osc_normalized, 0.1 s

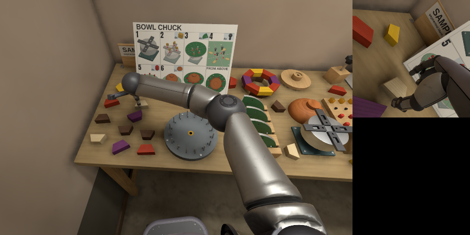R 617 102 904, 0 0 -100, 100 2 0, 36, tips 13 6 105, 12 72 105, 5 37 62, -8 34 55. Base. Head -6 54. Camera 124 -7 1439, 58 -6 -81, -10 -100 0

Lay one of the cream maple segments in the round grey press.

[0.001, -0.012, 0.000, -0.005, -0.001, -0.006, 0.11, 0.000, 0.000, 0.000, 0.000, 0.000, 0.000, 0.000, 0.000, 0.000, 0.000, 0.000, 0.000, 0.004, 0.006, 0.006, 0.000, 0.000]
